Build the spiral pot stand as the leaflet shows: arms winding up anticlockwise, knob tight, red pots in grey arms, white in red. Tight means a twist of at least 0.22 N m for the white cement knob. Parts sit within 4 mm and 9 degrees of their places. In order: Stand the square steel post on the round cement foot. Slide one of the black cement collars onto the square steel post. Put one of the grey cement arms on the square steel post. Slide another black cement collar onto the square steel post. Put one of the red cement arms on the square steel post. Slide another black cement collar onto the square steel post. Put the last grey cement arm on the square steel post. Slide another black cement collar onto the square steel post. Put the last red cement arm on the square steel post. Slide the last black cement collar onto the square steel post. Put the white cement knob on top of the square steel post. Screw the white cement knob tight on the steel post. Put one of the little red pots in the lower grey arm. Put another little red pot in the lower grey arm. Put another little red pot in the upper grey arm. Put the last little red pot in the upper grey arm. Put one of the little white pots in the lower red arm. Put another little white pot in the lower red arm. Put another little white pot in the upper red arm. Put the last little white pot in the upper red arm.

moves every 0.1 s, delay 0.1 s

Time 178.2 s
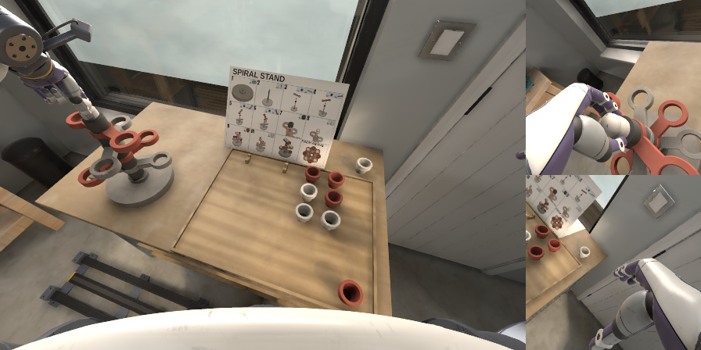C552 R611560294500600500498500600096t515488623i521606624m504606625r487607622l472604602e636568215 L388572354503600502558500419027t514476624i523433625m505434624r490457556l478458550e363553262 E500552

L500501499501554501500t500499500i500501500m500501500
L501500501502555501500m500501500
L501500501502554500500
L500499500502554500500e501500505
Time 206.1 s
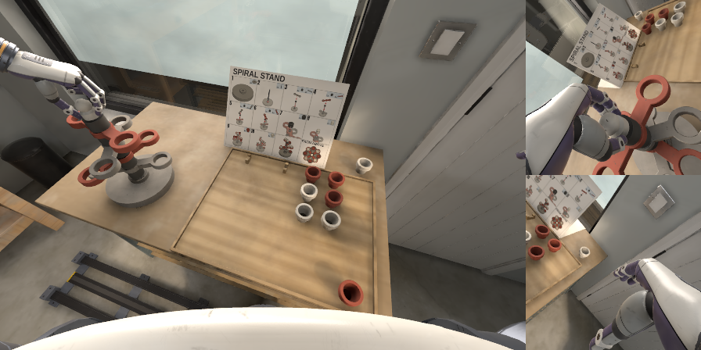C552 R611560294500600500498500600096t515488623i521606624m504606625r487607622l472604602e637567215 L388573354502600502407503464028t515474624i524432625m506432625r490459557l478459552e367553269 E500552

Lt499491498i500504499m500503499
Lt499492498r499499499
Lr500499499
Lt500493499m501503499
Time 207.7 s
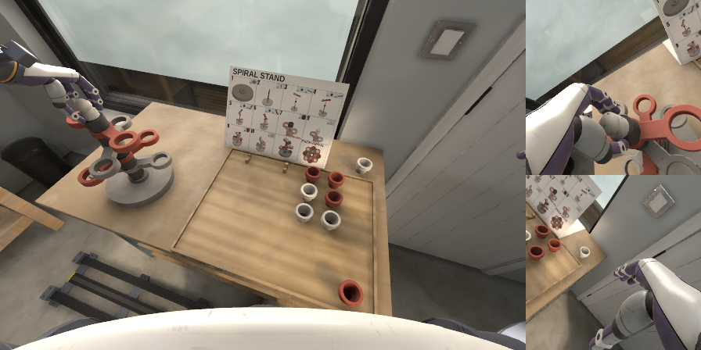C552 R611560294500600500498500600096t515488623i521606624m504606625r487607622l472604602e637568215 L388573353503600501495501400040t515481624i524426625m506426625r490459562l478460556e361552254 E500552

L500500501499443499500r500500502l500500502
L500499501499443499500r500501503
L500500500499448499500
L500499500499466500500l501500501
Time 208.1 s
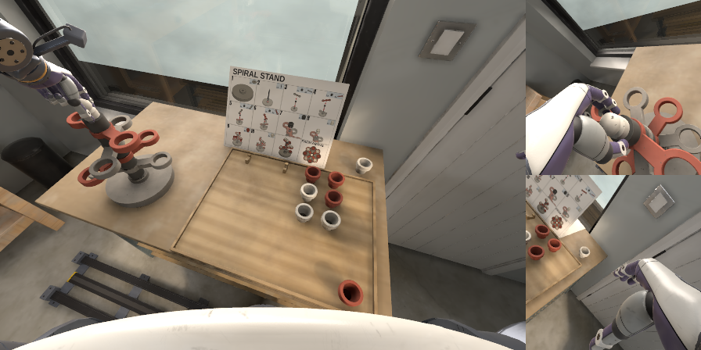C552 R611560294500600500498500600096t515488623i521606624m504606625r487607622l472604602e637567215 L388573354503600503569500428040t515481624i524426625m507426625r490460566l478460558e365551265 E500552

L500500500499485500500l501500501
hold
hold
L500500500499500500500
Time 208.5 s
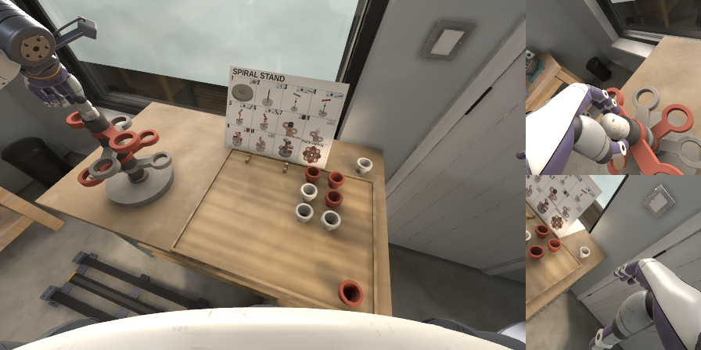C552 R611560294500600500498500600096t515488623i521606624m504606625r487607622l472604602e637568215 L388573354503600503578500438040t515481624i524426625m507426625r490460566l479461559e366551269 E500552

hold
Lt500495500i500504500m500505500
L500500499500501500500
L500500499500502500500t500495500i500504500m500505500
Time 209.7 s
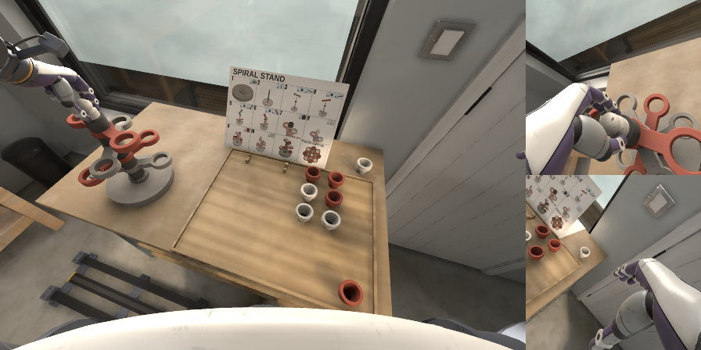C552 R611560294500600500498500600096t515488623i521606624m504606625r487607622l472604602e637568215 L388573354502600501506501400028t515474624i523431625m506431625r490460561l479460555e361552255 E500552

L500501500502555500500l500500498e500500503
L500501500502556501500t500486497m500507498r500499497l500500498
L500500501502556501500t500488497i499507498l500500498
L500500501502556501500t500489497m500506498r500499498
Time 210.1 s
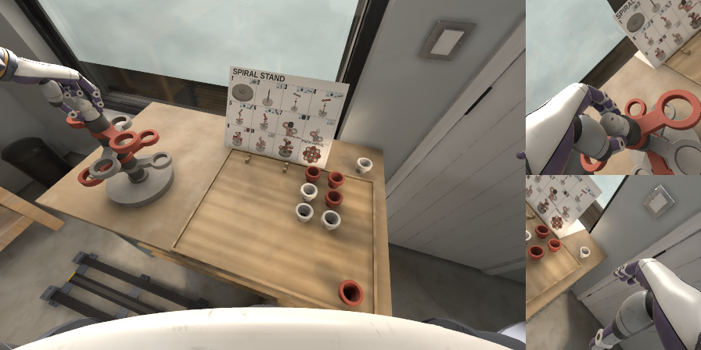C552 R611560294500600500498500600096t515488623i521606624m504606625r487607622l472604602e637568215 L388573354502600502446503416028t515474624i523431625m506431625r490459559l479459553e362552257 E500552

L500500501501556501500t500490498i500506499r500499498l500499499
L501500500502552501500i500505499m500505498l500499499e521498544
L501500500501534501500i500506499r499499499
Lr499499499
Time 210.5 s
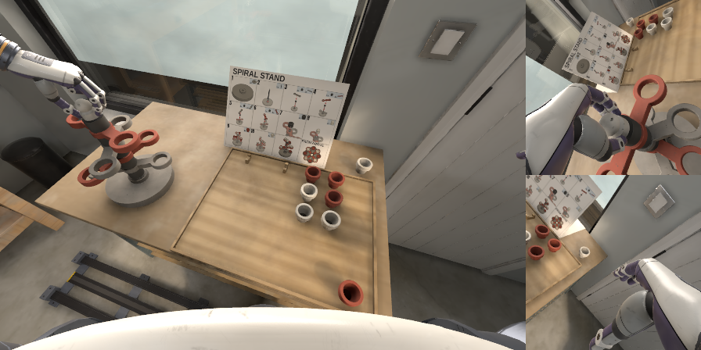C552 R611560294500600500498500600096t515488623i521606624m504606625r487607622l472604602e637567215 L388573354503600503405504469028t515475624i524431625m506432625r490458556l478459551e368553272 E500552

L500500499500503501500
hold
Lt500491498i499504499m501504499r500499500
L500500500500498500500t500496499i499502499m500502499
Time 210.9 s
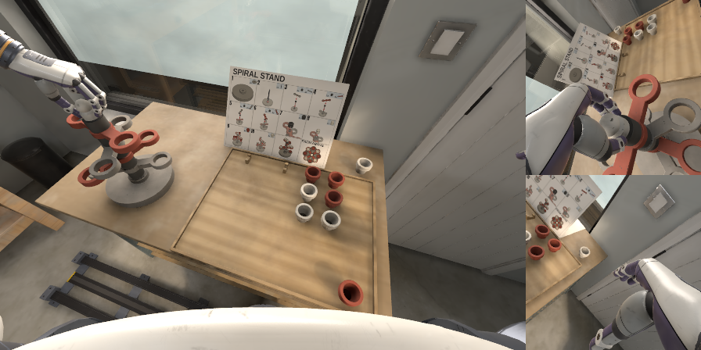C552 R611560294500600500498500600096t515488623i521606624m504606625r487607622l472604602e637568215 L388573354502600503403503475028t515475624i524432625m506432625r490458556l478458551e369552275 E500552

L500500500500495500500t500501500i500499500m500499500r500501500
L500500500499481499500t500502500i500498500m499498500r500501500
L500501500499462499500t500504500i500496500m500496500
L500500499498446499500i500495500m500496500
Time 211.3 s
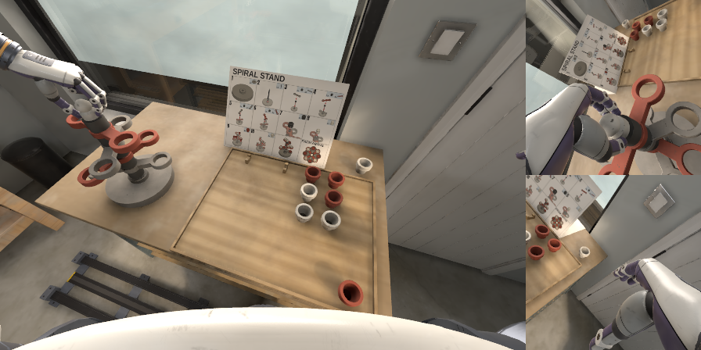C552 R611560294500600500498500600096t515488623i521606624m504606625r487607622l472604602e637568215 L388573354502600502408503461032t514477624i524430625m506430625r490458556l478458551e368553273 E500552

L500499499499440499500t501503500
L500499499499439498500m500498500r500501502l500501501
L501500500500440498500r500502503l501503503
L501500501499441499500r500501506l501502505
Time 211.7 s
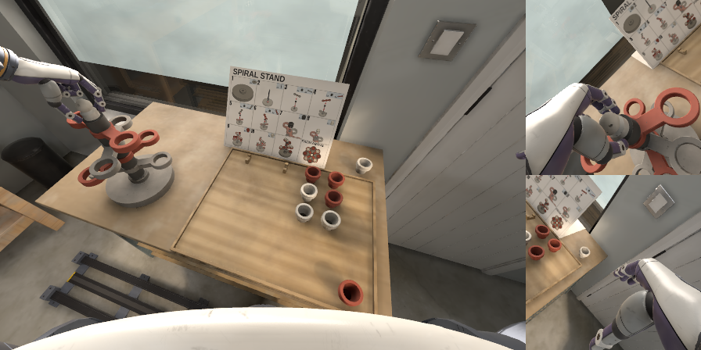C552 R611560294500600500498500600096t515488623i521606624m504606625r487607622l472604602e637568215 L388573354502600501460502408039t515480624i524426625m506426625r490459557l478459552e362552258 E500552

L501500501499441499500e499495502
L500499501499441499500r500500503l500500503
L500499501499440499500r500500502
L500499501499449499500r500500502l500500502
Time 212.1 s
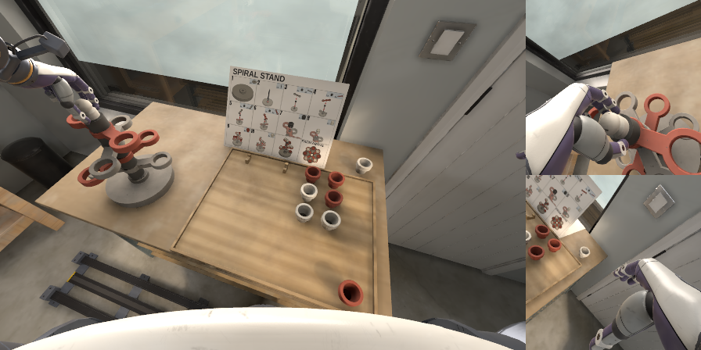C552 R611560294500600500498500600096t515488623i521606624m504606625r487607622l472604602e637568215 L388573354503600502535501406040t515481624i524426625m506426625r490460562l479461556e361551256 E500552

L500500501500469500500r500500502
L500500500r500500502l500500502
L499500499499498500500r500500502l500500502
L500500499
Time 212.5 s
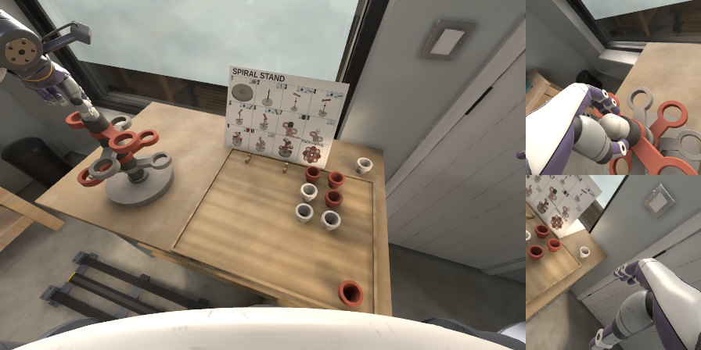C552 R611560294500600500498500600096t515488623i521606624m504606625r487607622l472604602e637567215 L388573354503600503566501425040t515481624i524426625m506426625r490460565l478461559e364551264 E500552

hold
Lt500495500i500504500m501504500
L500500500500501500500
L500500500500502500500i500504500m500505500
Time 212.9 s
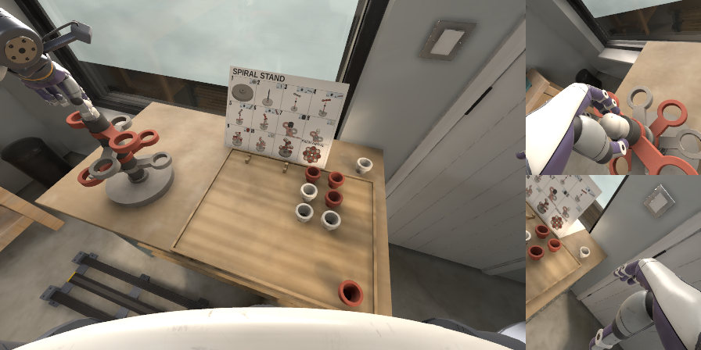C552 R611560294500600500498500600096t515488623i521606624m504606625r487607622l472604602e637567215 L388573354503600502566499425036t515479624i524427625m506428625r490460566l478461560e364551265 E500552

L500500499500503500500t500499500i500501500m500501500
L500500500500507500500t500489497i499505499m500504498r500500499l501500499
L500501500500524501500t501478494i499510498m500509497r500500497l501500497
L500501500501544501500t502473492i498512497m499512496
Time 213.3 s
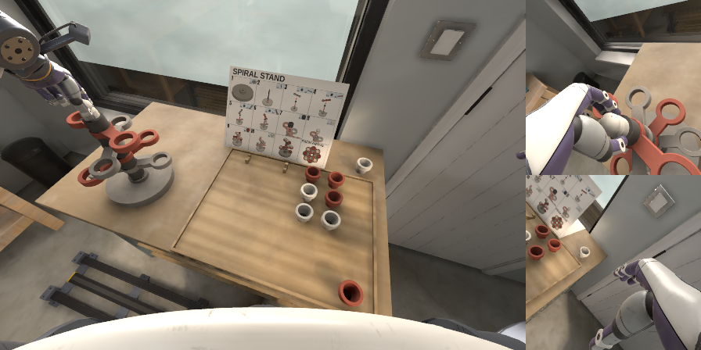C552 R611560294500600500498500600096t515488623i521606624m504606625r487607622l472604602e637568215 L388573354503600502557500418028t516474624i524431625m506431624r490460565l479461559e363551262 E500552

L499500499502556501500t502476492r500500497
L499500500502558501500t501478493i499511497m500512496r500500497l501500497
L499500501502557501500t501481494i499510497m500511496e497500492
L499500501502557501500t500483495i499509498m500510497r500500497
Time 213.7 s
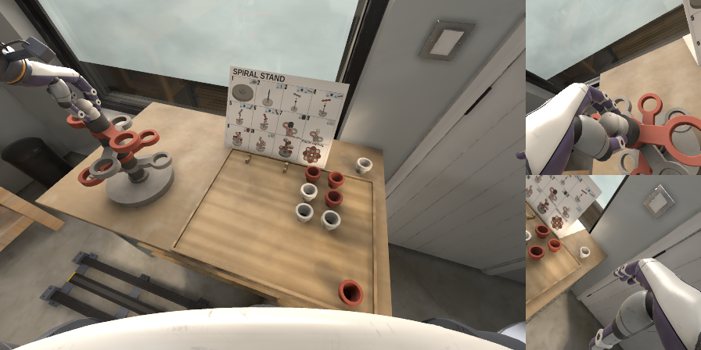C552 R611560294500600500498500600096t515488623i521606624m504606625r487607622l472604602e637568215 L389573354502600501496501400026t516473624i524432625m506431625r490460562l479461556e361552255 E500552

L499500501502559500500t499485496i499507499m500508498r500500497l500500498
L500500501502561500500t499487497l500500498
L500500501502562500500t499488497i499506499m500507498r500499497e516501542
L501501501502564501500t498490498m500506498l500499498
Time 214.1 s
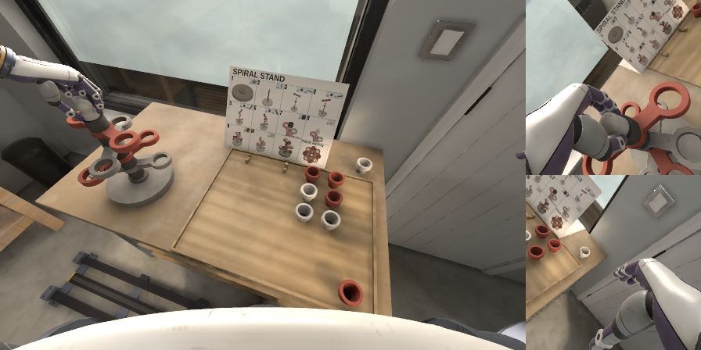C552 R611560294500600500498500600096t515488623i521606624m504606625r487607622l472604602e637568215 L388573354502600502428503430027t516474624i524432625m506431625r490460559l479461553e363553260 E500552

L501500501502551501500t498492498i499504499m500505499
L502500500501530500500t498493499m500504499r499499499
Lt498493498i500503499l500499499
L500500499499502500500t499494498i500502499r500498499
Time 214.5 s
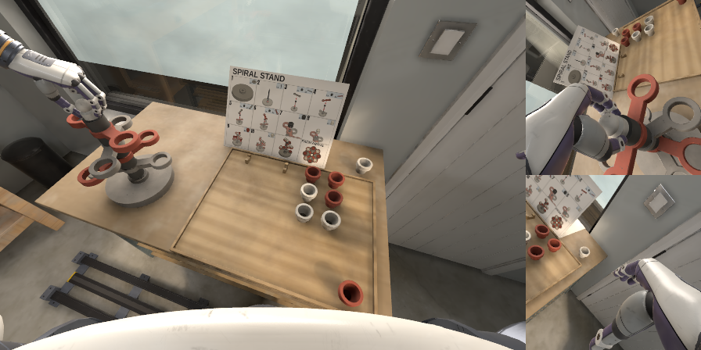C552 R611560294500600500498500600096t515488623i521606624m504606625r487607622l472604602e637567215 L388573353503600503402503480028t515475624i523432625m506431625r490459557l479460551e370552275 E500552

Lt499494499l500499500
Lt499492498r500499500
L501500501t499493499
L501500500500497500500t500497500i500501500m500501500
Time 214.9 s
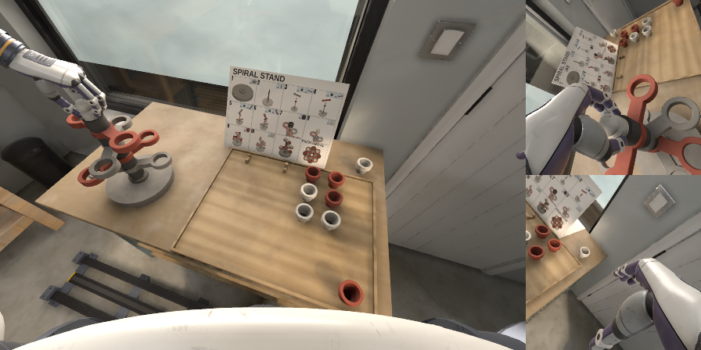C552 R611560294500600500498500600096t515488623i521606624m504606625r487607622l472604602e637568215 L388573353502600502402503480028t515475624i524432625m506431625r490457556l478459551e370552276 E500552

L500500500500491500500t500501500i500499500m500499500
L500501500499475500500t500503500i500496500m500496500
L500501501499458499500t500504500i500495500m500496500
L500501500499447499500
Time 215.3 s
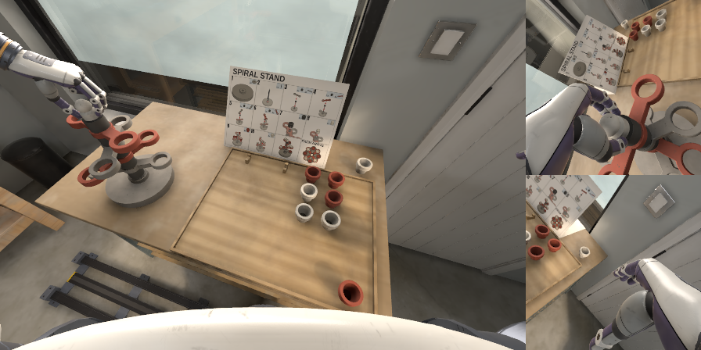C552 R611560294500600500498500600096t515488623i521606624m504606625r487607622l472604602e637568215 L388573354502600502408502461033t515477624i524429625m506429626r490457556l478459551e368552273 E500552

L500499499499444498500i500499500m500497500r500501501l500501501
L500499499499443498500i500499500r500501502
L500500500499443498500t500501500r500502506l501502505
L500500500499444499500r500501506l501501504e494493486
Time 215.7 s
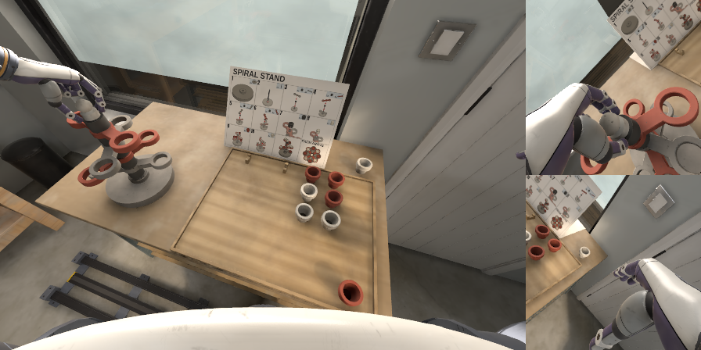C552 R611560294500600500498500600096t515488623i521606624m504606625r487607622l472604602e637568215 L388573354502600501457502410039t515480624i524427625m506425626r490459558l478460552e362552258 E500552

L501500500499443499500r500501504
L500499500499444499500r500500502l500500502
L501500501499443499500r500500502
L500500501499443499500l500500502
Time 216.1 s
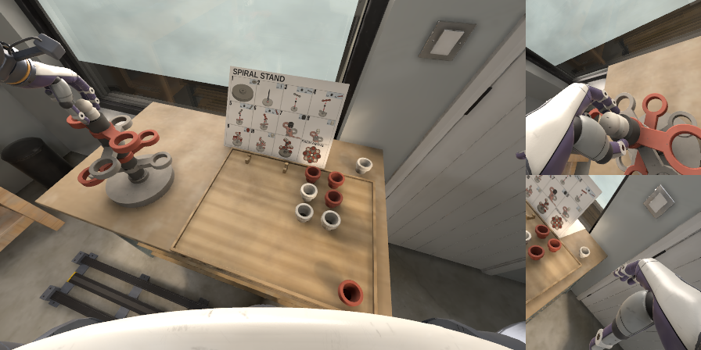C552 R611560294500600500498500600096t515488623i521606624m504606625r487607622l472604602e637568215 L388573353503600502528501404040t515480624i524426625m506425626r490460563l478461557e361551256 E500552

L501500501499446499500r500500502
L500499501499463500500r500500502l500500502
hold
hold
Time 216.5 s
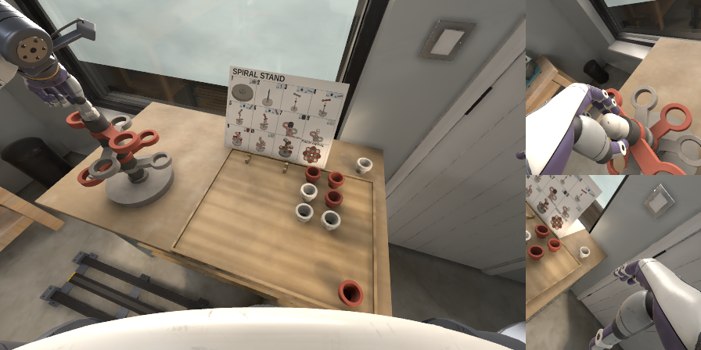C552 R611560294500600500498500600096t515488623i521606624m504606625r487607622l472604602e637567215 L388573354503600503577500436040t515480624i524426625m506425626r490460566l478461559e365551267 E500552

Ll501500501
L500501499
Lt500495500i500504501m500506500
L501501500500501500500
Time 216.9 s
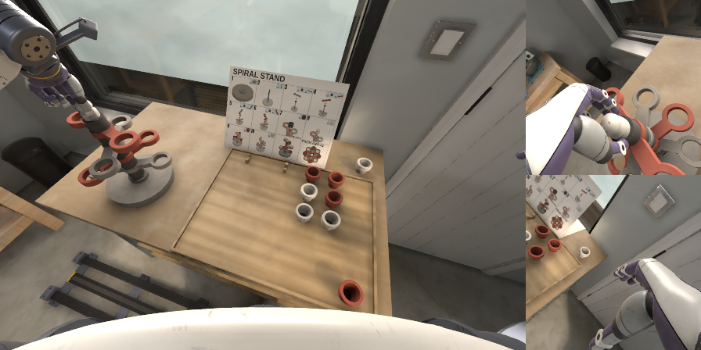C552 R611560294500600500498500600096t515488623i521606624m504606625r487607622l472604602e637568215 L388573354503600502578499437039t515480624i524426625m506425626r490460566l479461560e366551269 E500552

L500500500500503500500i500504500m500506500
L500500500500504500500i500501499m500501499e497496496
L499500500500515500500t501490498i499504499m500504498r500500498l500500498
L500500500500533500500t501482495i499507498m500507497r500500497
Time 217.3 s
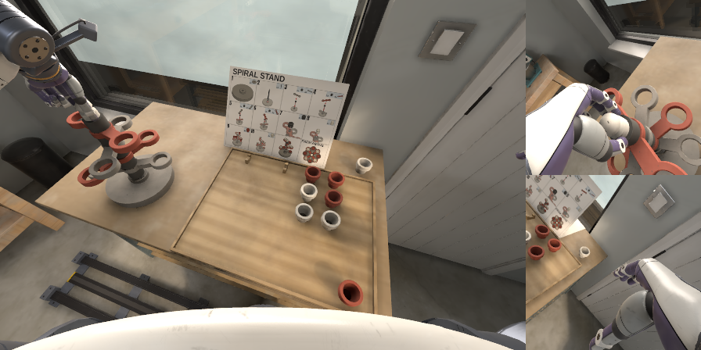C552 R611560294500600500498500600096t515488623i521606624m504606625r487607622l472604602e637568215 L388573354503600502573499431031t515476624i524431625m506431625r490460566l479461560e365550267 E500552

L499500500501548500500t501479494i499509498m500509497l501500497
L499500499502555501500t501481495r500500497l501500497
L499500500502556501500t500481495i499510498m500510497r500500497
L500500501502557501500t500482495l500500498
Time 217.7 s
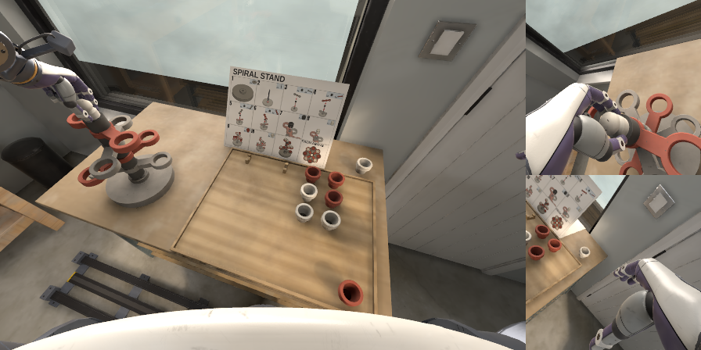C552 R611560294500600500498500600096t515488623i521606624m504606625r487607622l472604602e637568215 L388573354502600501524500403027t516474624i524431625m506432625r490460563l479461556e362551258 E500552

L500500501502556500500t500484496m500509498r500500497l500500498
L500500501502557500500t500485496i499508498m500507498l500500498
L500500501502556500500t499487497i499506499m500506498r500499497l500499498e506501521
L501500501502556501500t499490498i499505499m500505499r500499497l500499498
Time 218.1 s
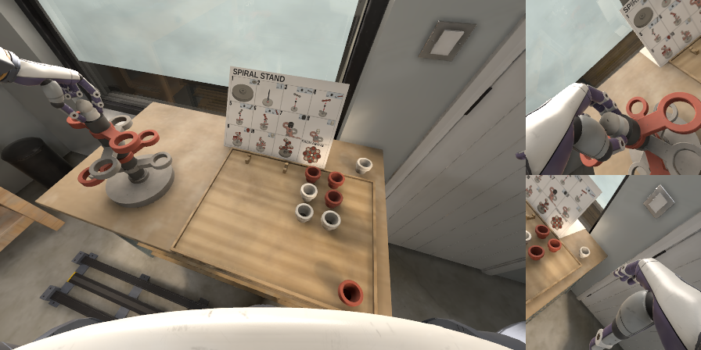C552 R611560294500600500498500600096t515488623i521606624m504606625r487607622l472604602e637568215 L388573354502600501453502412028t516474624i524431625m506432625r490460559l479461554e361552256 E500552

L501500500502556501500t499491498m500504499l500499498
L501500500502557501500t498493498i500505499r499499498
L501500500502546501500t499493498i500504499m500503498l500499499
L501500500501527500500t499494499m500503499r499498499
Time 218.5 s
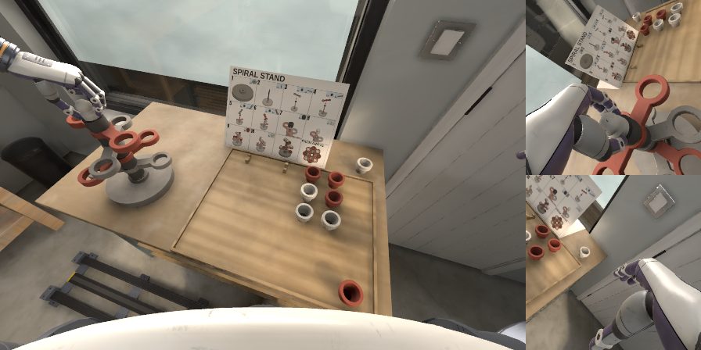C552 R611560294500600500498500600096t515488623i521606624m504606625r487607622l472604602e637567215 L388573354502600502406503465029t515475624i524431625m506432626r490459557l479459552e367552269 E500552

Lt500493499
Lt500489498i499504499m500504499
Li499505499
Lt500488498m500505499
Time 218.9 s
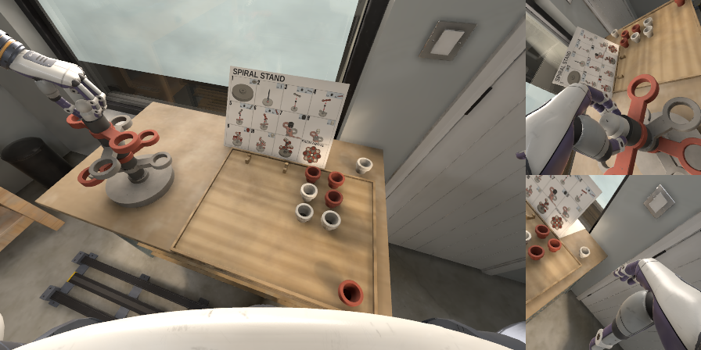C552 R611560294500600500498500600096t515488623i521606624m504606625r487607622l472604602e637567215 L388573354503600502402503479028t515475624i523432625m506432625r490457556l478459551e370552276 E500552

Lt500490498
L501500500500498501500t500495499i500503499m500502499
L500500500500496500500t500500499i500499500m500500499
L500500500499484500500t500502500i500498500m500497500
L500500500499466499500t500504500i500495500m500495500
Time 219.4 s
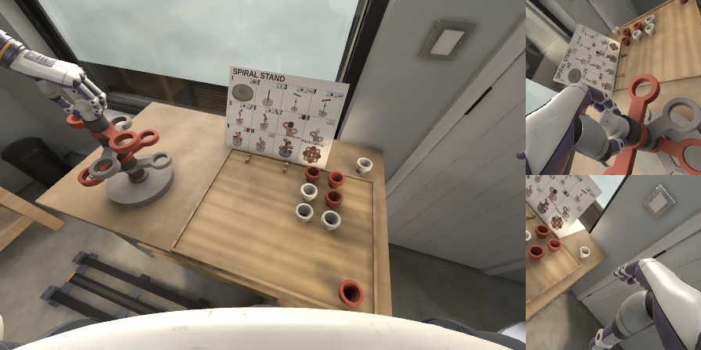C552 R611560294500600500498500600096t515488623i521606624m504606625r487607622l472604602e637568215 L388573354502600502403503475030t514476624i524431625m506432625r490457556l478459551e370552275 E500552

L500500499499451499500i500495500m500495500
L500500498499445499500i500497500e480497455
L500499499499443499500t501501500m500498500r500501502l500501501
L500500500499443499500t501501500r501503504l501503503
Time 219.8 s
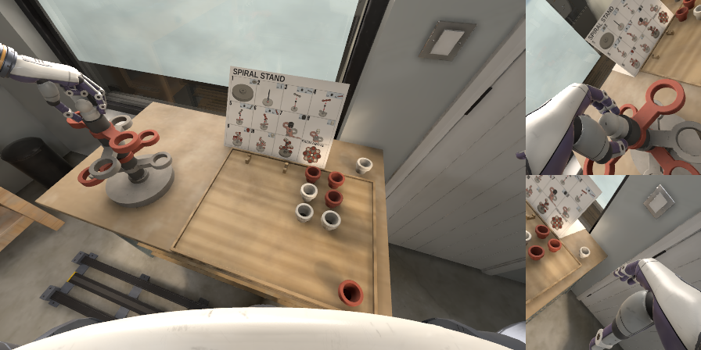C552 R611560294500600500498500600096t515488623i521606624m504606625r487607622l472604602e637568215 L388573354502600501435502424038t514480624i523427625m506427625r490457556l478459551e364553263 E500552

L500500501500444499500i500499500r500502506l501502505
L500500501500444498500r500501504l500501503
L500499500500443498500r500500502l500500502
L501499500499443498500r500500502l500500502e505497518
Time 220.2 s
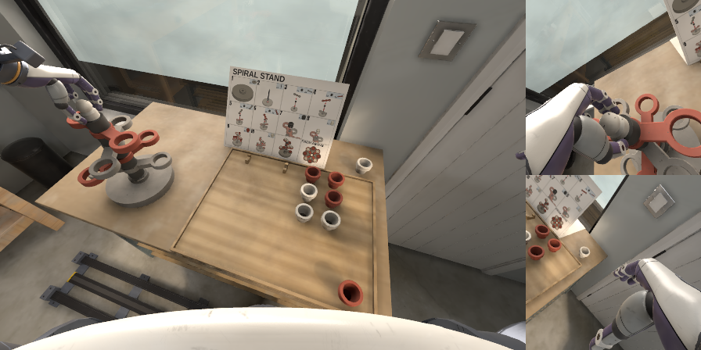C552 R611560294500600500498500600096t515488623i521606624m504606625r487607622l472604602e637568215 L388573354503600502503502400039t515480624i523426625m506426625r490460562l478461556e361551254 E500552

L501500501498444499500
L500500501498444499500r500500502
L500501501498454500500r500500502l501500502
L500500500499473500500r500500502
